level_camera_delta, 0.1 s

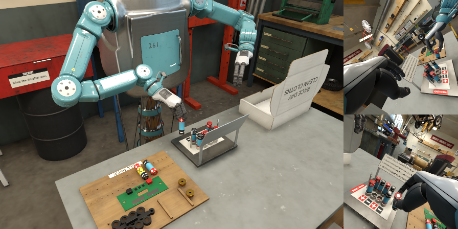R 40 566 824, 40 92 -2, 59 -27 -76, 7, tips 14 31 124, 16 61 125, 6 45 63. L 269 472 939, -10 92 -37, 23 39 89, 30, tips 15 -24 124, 24 -69 125, 6 -69 125. Base. Camera 1557, 0 55 83, 100 0 0

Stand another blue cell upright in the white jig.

R525496513522524492493t502518494i503482493m500500500 L500501500500500500499t500500499i500500500m500500500 B500500500
